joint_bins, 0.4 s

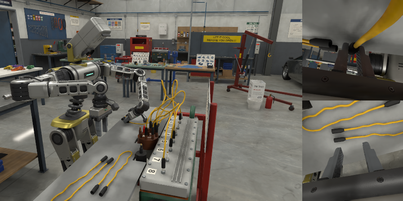R joints 106 77 -104 112 -86 90 -142, 381 -361 197, 0 0 -100, -6 -100 0, 39. L joints 80 30 -119 92 113 -91 41, 274 187 24, -70 22 -68, -30 -95 0, 17. Torso joints 469. Base. Camera 830 -1159 610, -26 92 -28, 96 27 2

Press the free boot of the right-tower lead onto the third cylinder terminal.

128 128 128 128 128 128 128 90 161 147 144 159 128 121 140 1 128 128 128 128
